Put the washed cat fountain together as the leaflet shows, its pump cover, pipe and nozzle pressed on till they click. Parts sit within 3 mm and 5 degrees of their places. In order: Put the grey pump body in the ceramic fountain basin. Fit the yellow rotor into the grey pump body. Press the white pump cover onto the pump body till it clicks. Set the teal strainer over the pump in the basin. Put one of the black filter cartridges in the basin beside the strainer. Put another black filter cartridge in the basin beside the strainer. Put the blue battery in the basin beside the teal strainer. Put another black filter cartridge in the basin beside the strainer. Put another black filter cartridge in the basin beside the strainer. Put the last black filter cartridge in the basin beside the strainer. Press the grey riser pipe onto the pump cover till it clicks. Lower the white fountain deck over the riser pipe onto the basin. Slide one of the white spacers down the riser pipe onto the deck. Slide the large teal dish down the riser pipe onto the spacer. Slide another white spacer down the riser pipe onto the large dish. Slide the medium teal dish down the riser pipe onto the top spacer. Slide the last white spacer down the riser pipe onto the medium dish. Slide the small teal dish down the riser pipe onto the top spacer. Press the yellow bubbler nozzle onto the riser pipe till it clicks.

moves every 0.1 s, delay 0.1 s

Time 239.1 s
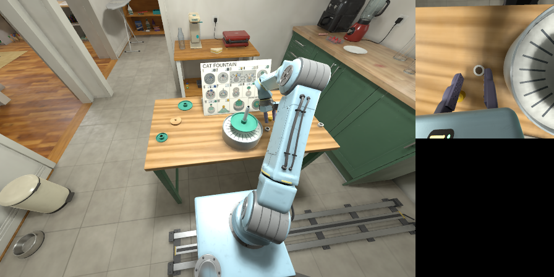C553 R583645383520582446407499463040e567556344

R500515500
R500507500
hold
hold
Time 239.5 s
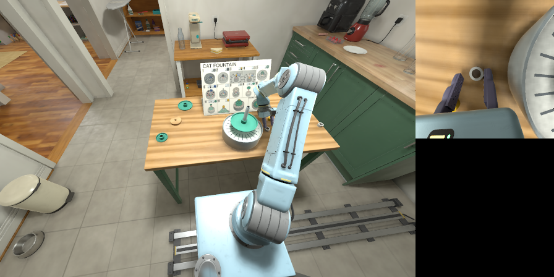C553 R583650383521582446407499463040e568558346

hold
hold
R502507500
R503513501500501500500
R503514501
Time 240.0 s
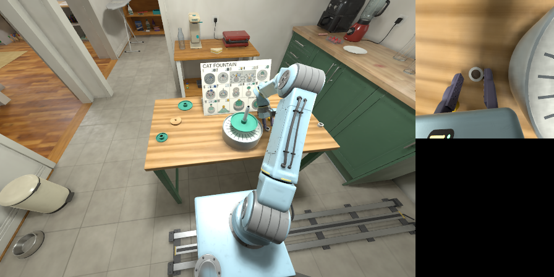C553 R583653383520582446407499463040e568560347

R502512501
R501508500
hold
hold
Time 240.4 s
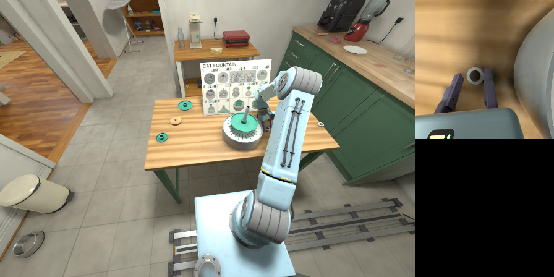C553 R584657383520582446407499463040e569562348

hold
R500500500500500500479
hold
hold
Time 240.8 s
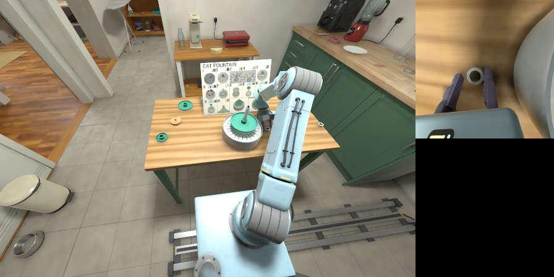C553 R584657383520582446407499463032e569562348

hold
hold
hold
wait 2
R500491500
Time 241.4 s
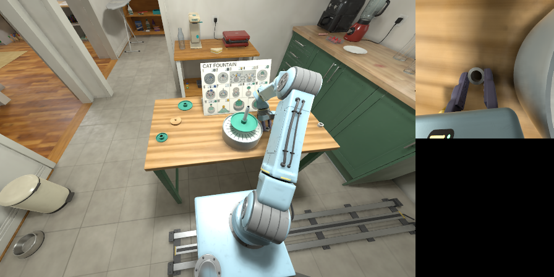C553 R584657383520582446407499463028e569562348

R500479500
R500463500e498481486
R500451500
R500444500
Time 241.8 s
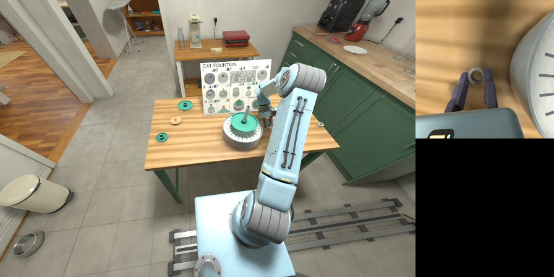C553 R584644384520582447407499463028e567553342

R497443499
R491442498500498500500
R482444495500496500500
R470451492499494500500
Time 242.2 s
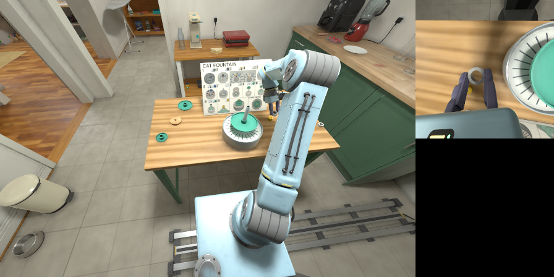C553 R580616383522582448408500460028e560542334

R459460489499493500500
R449469487500491500500e477479479
R445477485500490500500
R449484486499491500500
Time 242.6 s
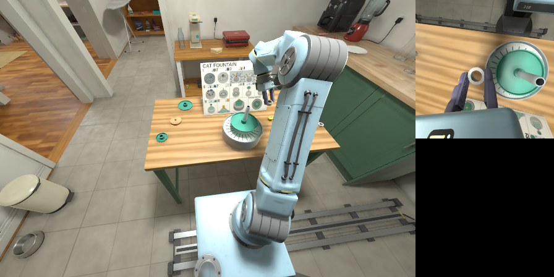C553 R562602378528582451413500450028e550533324

R456489488499492500500
R467496492500494500500
R478503494500496501500
R489509497500498501500
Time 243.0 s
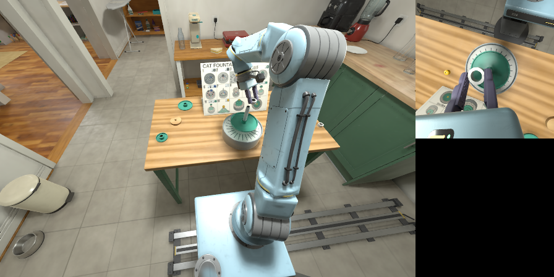C553 R545599374534582454419500441028e544530321

R497512499
R500508500
hold
R500500500
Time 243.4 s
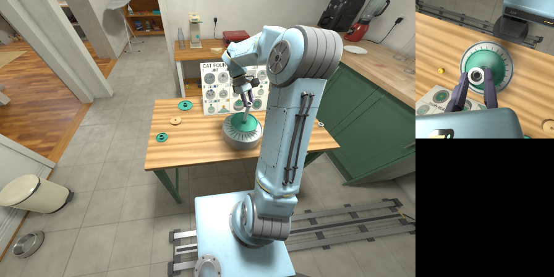C553 R543602373533582454420499440028e544530322

hold
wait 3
R501501502
R502502503
R502503503499500500500
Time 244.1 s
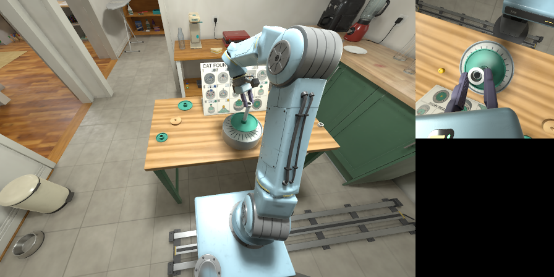C553 R543603374533582454420499440028e544531322

R501503501
R500504501
R500505500
R500505500
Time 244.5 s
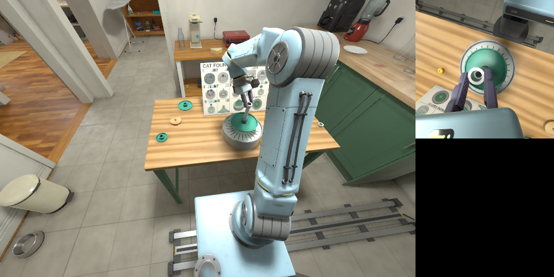C553 R543604374533582453420498440028e544532324

R500504500
R500503500
hold
hold
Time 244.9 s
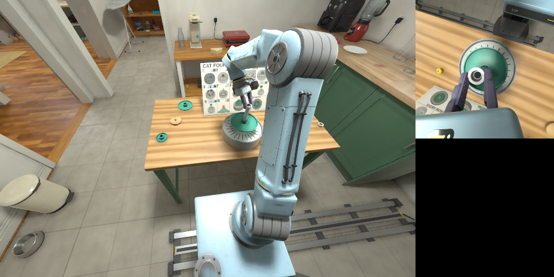C553 R543606374533582453420499440028e544532324

hold
R500508500
R500518500
R500528500
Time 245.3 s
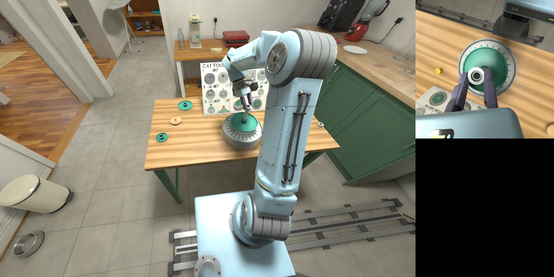C553 R543610374533582453420498440028e544533325

R500532500
R500530500
R500524500e505508510
R500516500
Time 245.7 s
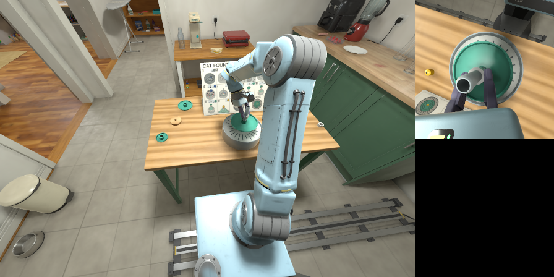C553 R543623374533582453420498440028e546537331

R500511500
hold
hold
R500502500
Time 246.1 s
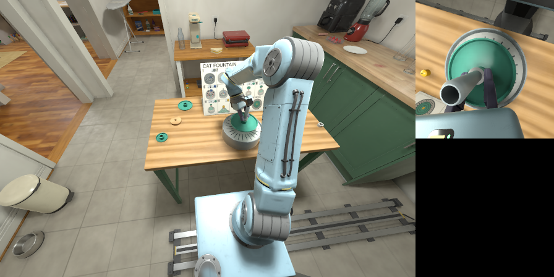C553 R543625374534582453420499440028e546538332

hold
R500502500500500500510
R500502500500500500508
R500501500
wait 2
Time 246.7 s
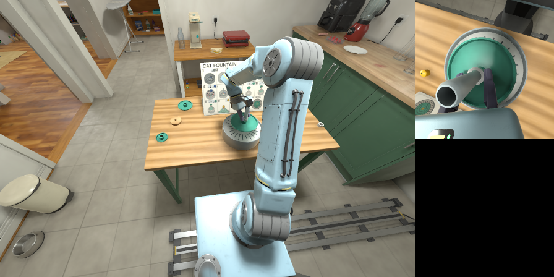C553 R543625374534582453420499440036e546538332

hold
R499493499
R497487499500499500500
R491487504500494500500
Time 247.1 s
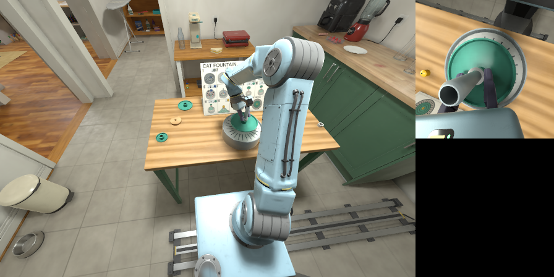C553 R543623374534582453420499440036e545537330

R484491511500488500504
R473497520500479500500
R464501527500472500500
R458504532500468500500
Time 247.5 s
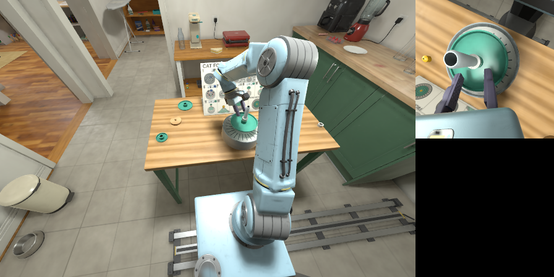C553 R532621382546582466442499419040e538539333

R458506533500467500500
R457507534500466500500
R457507535500465500500
R457507536501465500500e479517512
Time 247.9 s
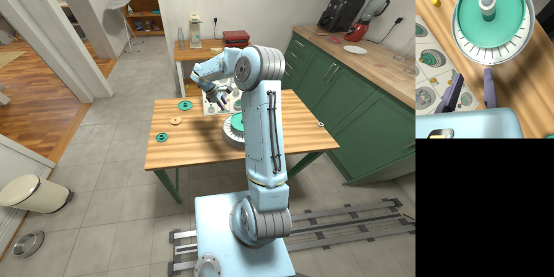C553 R513623396556582492489498401040e526546339

R457508538501465500500
R457508539500465500500
R456508539500465500500
R456508540501466501500
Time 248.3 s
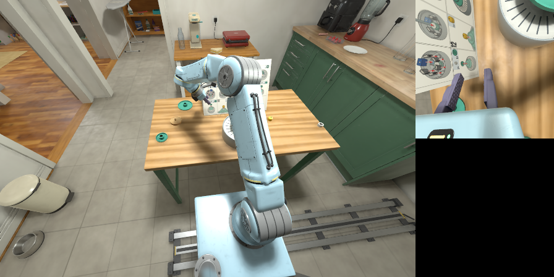C553 R496626411554582519535499406040e517554344

R457509540501466501500
R459512539500467500500
R459516538500469500500
R464523534501472501500
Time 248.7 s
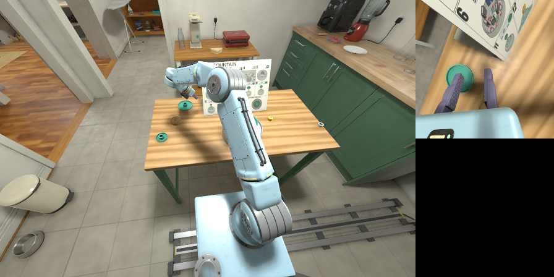C553 R478631428538583542575499434040e510565349

R469528528501476501500
R480530519500484500500e497529514
R489530511500491500500
R497523505
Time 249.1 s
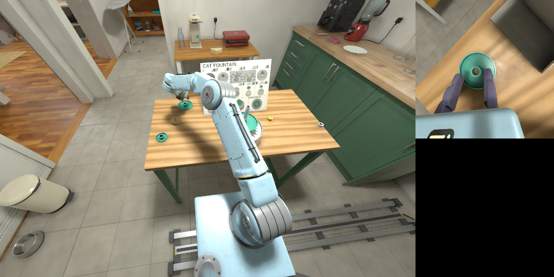C553 R467643438523583551591499459040e508578355

R499515501
R500507500
R501503500
hold
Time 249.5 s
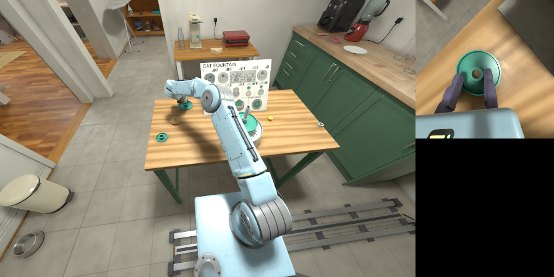C553 R466649439522583552592500461040e507580356

R500500500
hold
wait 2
R498508500500500501500
R496515501
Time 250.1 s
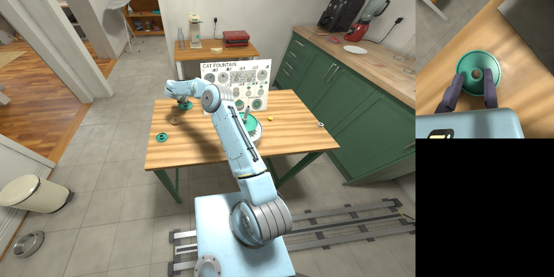C553 R466649439522583552592500461040e507580356

R497517501
R498514501
R499509500
hold
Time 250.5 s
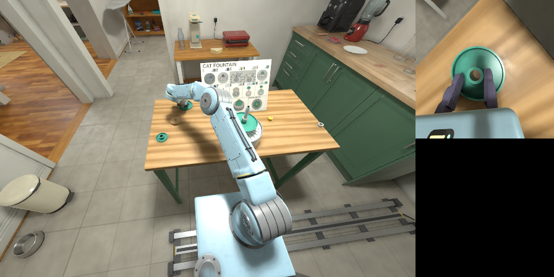C553 R465656439522583552592501461040e506584357

R501500500
hold
hold
hold
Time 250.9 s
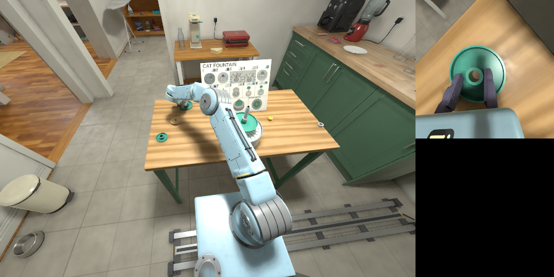C553 R465656439522583552592501461040e506584357

R500500500500500500479
hold
hold
hold
hold
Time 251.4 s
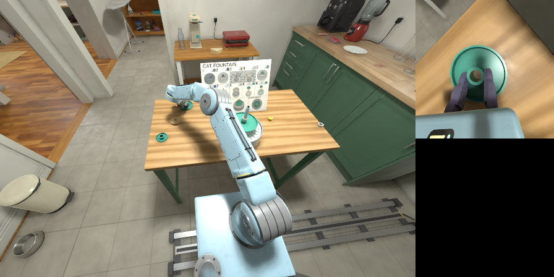C553 R465656439522583552592501461028e506584357

hold
hold
hold
R500491500
R500481500
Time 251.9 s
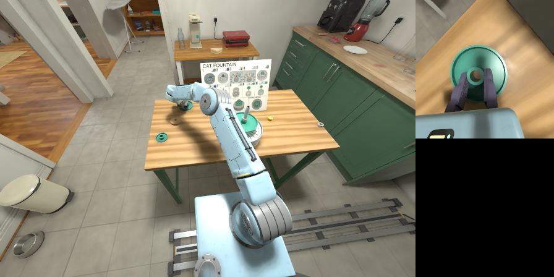C553 R465654439522583552592501461028e506583357

R500466500
R500456500
R500447500e503479491
R501445498500501500500e503479491
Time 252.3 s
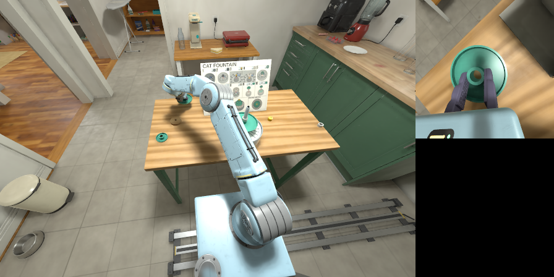C553 R465636440521583552592501461028e507575354

R507446494500503500500e505475489
R514449488500505500500
R525456481500509500500
R533464474500512500500
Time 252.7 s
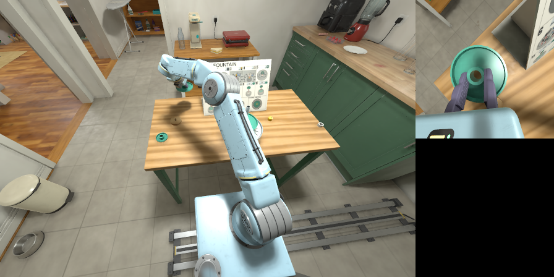C553 R473612433526583550588501452028e511561347

R540473468500515500500
R545480464500516500500
R547487462499517500500
R548491461499518500500e527469475
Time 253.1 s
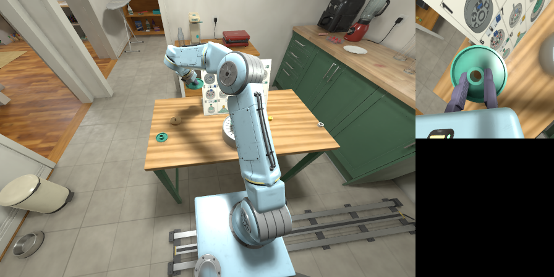C553 R489604419536583543576501435028e523544336

R549493461499518500500e526472474
R549493461500518500500e523474472
R548493460500518500500
R548493460499518500500
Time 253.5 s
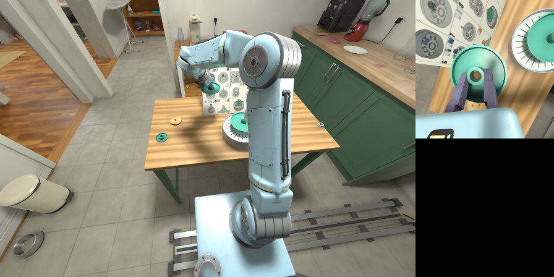C553 R510601402546583533556501417028e533532323

R549494461499518500500
R546494463500517500500
R546494462500518499500
R545495464499517500500
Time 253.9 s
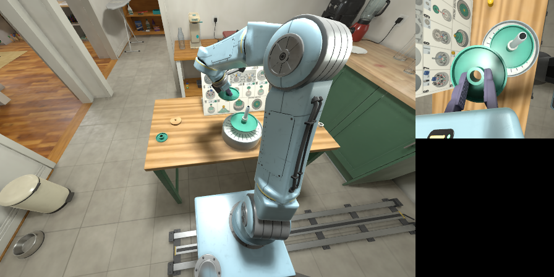C553 R531598385553582519532501405028e539523309

R539497469499514500500
R534499473500513500500
R524503481500509500500
R516508488499506500500
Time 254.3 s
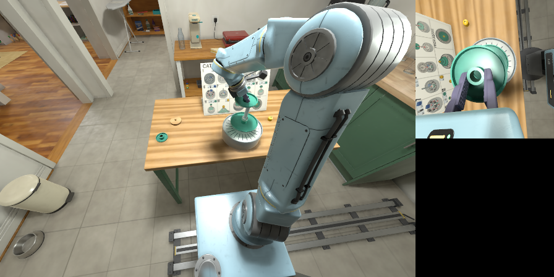C553 R545597374556583509515501401028e542520299

R508511494
R502511498
R500507499
hold
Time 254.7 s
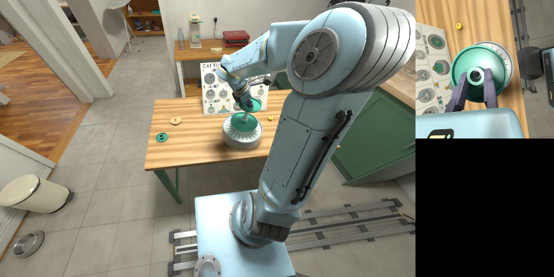C553 R547601372556583507512500401028e543520300

hold
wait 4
R499501502
R499502503
R499502503
